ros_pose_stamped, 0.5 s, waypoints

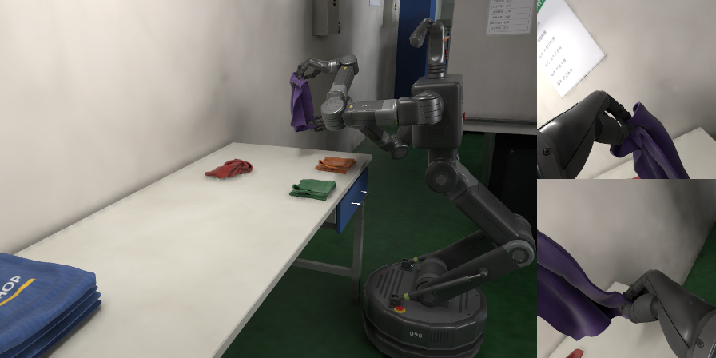R 566 -93 959, 86 43 -26, 45 -89 3, 0, tips 16 40 124, 22 52 126, 3 47 125, -13 47 122, -28 49 109. L 595 -51 1171, 74 4 -67, -67 -3 -74, 0, tips 15 -41 124, 22 -55 127, 4 -57 125, -12 -49 121, -28 -50 109. Base. Camera -92 1843 1405, 39 -86 -33, -91 -41 -3
right_pose: {position: {x: 0.5665, y: -0.0930, z: 0.9591}, orientation: {x: -0.769, y: -0.193, z: -0.595, w: 0.132}}
right_gripper: {position: 0.0000}
right_thumb: {thumb_x: 0.0158, thumb_y: 0.0403, thumb_z: 0.1245}
right_index: {index_x: 0.0218, index_y: 0.0517, index_z: 0.1261}
right_middle: {middle_x: 0.0027, middle_y: 0.0470, middle_z: 0.1251}
right_ring: {ring_x: -0.0126, ring_y: 0.0466, ring_z: 0.1221}
right_little: {little_x: -0.0280, little_y: 0.0493, little_z: 0.1092}
left_pose: {position: {x: 0.5952, y: -0.0508, z: 1.1712}, orientation: {x: -0.660, y: 0.631, z: -0.280, w: 0.295}}
left_gripper: {position: 0.0000}
left_thumb: {thumb_x: 0.0151, thumb_y: -0.0413, thumb_z: 0.1236}
left_index: {index_x: 0.0219, index_y: -0.0553, index_z: 0.1269}
left_middle: {middle_x: 0.0039, middle_y: -0.0573, middle_z: 0.1250}
left_ring: {ring_x: -0.0125, ring_y: -0.0491, ring_z: 0.1213}
left_little: {little_x: -0.0276, little_y: -0.0501, little_z: 0.1094}
base: {forward: 0.0000, left: 0.0000, turn_left: 0.000}

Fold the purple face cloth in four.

right_pose: {position: {x: 0.5734, y: -0.1072, z: 0.9845}, orientation: {x: -0.782, y: -0.325, z: -0.516, w: 0.126}}
right_gripper: {position: 0.0003}
right_thumb: {thumb_x: 0.0208, thumb_y: 0.0810, thumb_z: 0.1005}
right_index: {index_x: 0.0180, index_y: 0.0249, index_z: 0.1119}
right_middle: {middle_x: 0.0057, middle_y: 0.0355, middle_z: 0.1181}
right_ring: {ring_x: -0.0126, ring_y: 0.0465, ring_z: 0.1221}
right_little: {little_x: -0.0279, little_y: 0.0495, little_z: 0.1091}
left_pose: {position: {x: 0.5956, y: -0.0100, z: 1.1657}, orientation: {x: -0.624, y: 0.671, z: -0.293, w: 0.274}}
left_thumb: {thumb_x: 0.0211, thumb_y: -0.0793, thumb_z: 0.1004}
left_index: {index_x: 0.0187, index_y: -0.0285, index_z: 0.1136}
left_middle: {middle_x: 0.0041, middle_y: -0.0469, middle_z: 0.1195}
left_ring: {ring_x: -0.0124, ring_y: -0.0494, ring_z: 0.1212}
base: {forward: -0.0002, left: 0.0000, turn_left: 0.000}
